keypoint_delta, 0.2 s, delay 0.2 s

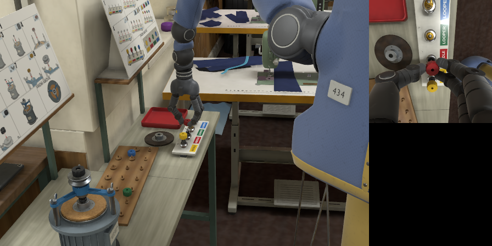R -26 835 1729, 0 100 0, 95 -1 -33, 17, tips 0 -20 175, 15 21 178, -15 19 177. Base. Camera 936, -2 44 90, 100 4 0

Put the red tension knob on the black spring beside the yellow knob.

R501505499513499496486499506t500522491i500482493m500483493 B500500500
